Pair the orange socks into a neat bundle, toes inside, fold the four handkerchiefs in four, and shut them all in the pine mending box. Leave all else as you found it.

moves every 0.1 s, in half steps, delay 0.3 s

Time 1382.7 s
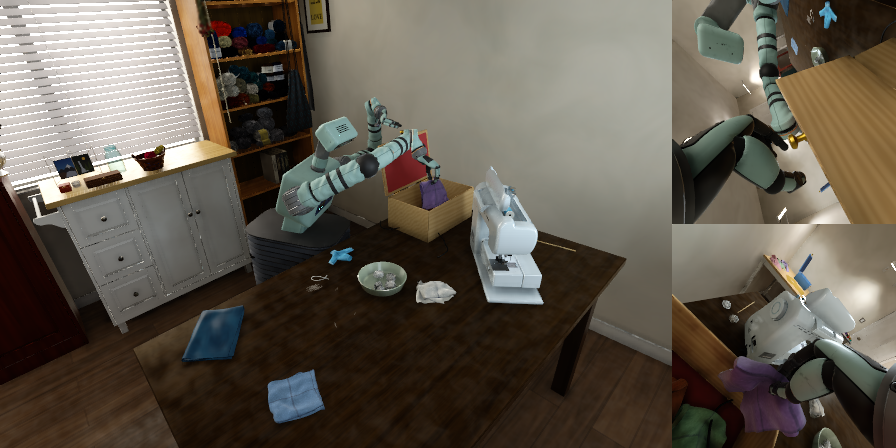C528 R590656613506600493564491424000t513532605i518545604m503544605e519619581 L565611686582537457543511590022t513485604i513437605m505463562e538662750

R502544492494500497500
R502542490496500497500m501493497
R502538490497500495500
R499518494
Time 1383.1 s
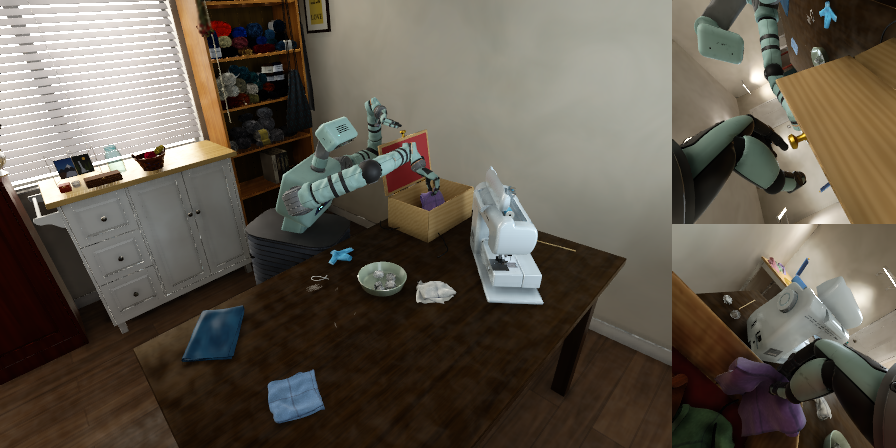C528 R591668612509599489564485425000t513532605i518545604m503544605e521624579 L565611686582536457542511590022t513485604i513437605m505463562e538662750

R496502497
hold
hold
hold
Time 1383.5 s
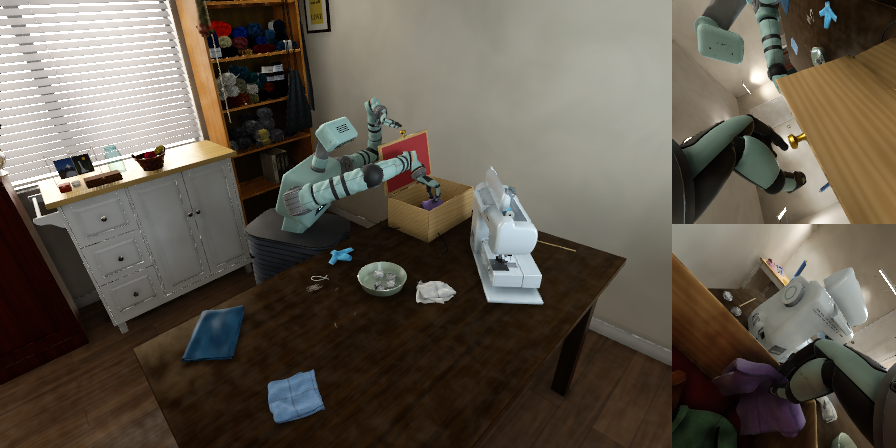C528 R592674611511598487564482425000t513532605i518545604m502544605e522628578 L565611686582537457542511590022t513485604i513437605m505463562e538662750

hold
hold
hold
hold
hold
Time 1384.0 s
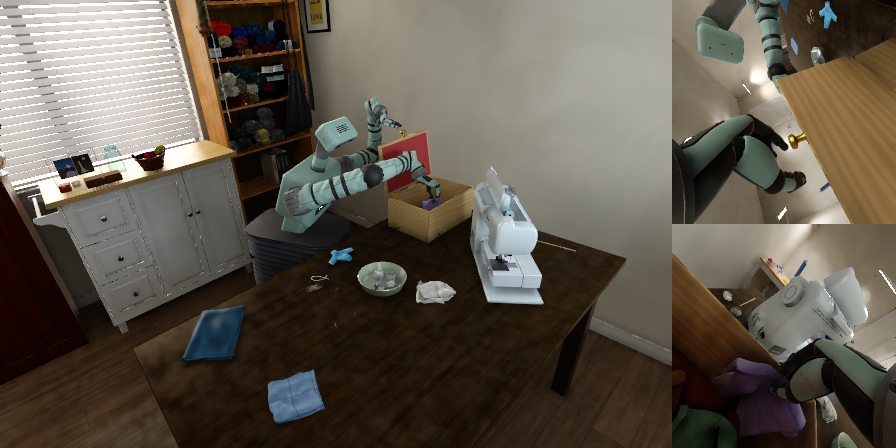C528 R592674611511598487564483425000t513532605i518545604m502544605e522628578 L565611686582536457542511590022t513485604i513437605m505463562e538662750

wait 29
R494508501
R491520502
R491522502502500502500
R491522504
R489520504504500503500
R489516506506500503500
